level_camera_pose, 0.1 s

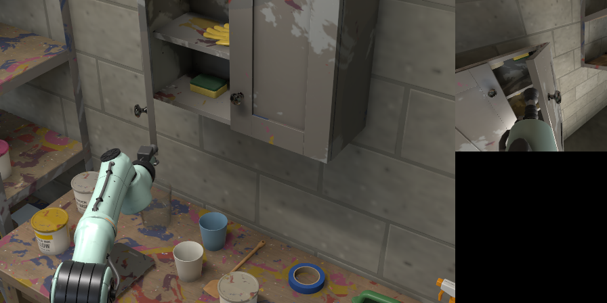R -202 979 1464, 17 4 98, -98 -3 17, 40. Camera 2448, -1 56 83, 100 2 0
R450745616517504598402497517040

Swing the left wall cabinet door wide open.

R453744617501506600400496502040
